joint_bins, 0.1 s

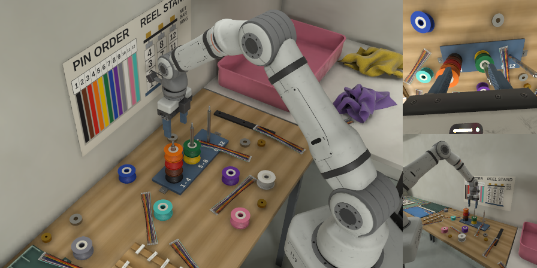R joints 67 44 87 0 49 -13, 295 -560 946, 0 0 -100, -81 -59 0, 70. Torso joints 549. Base. Camera 627 495 1896, -27 -70 -66, -93 36 1

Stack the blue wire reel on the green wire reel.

122 135 120 128 129 134 163 128 128 128 128
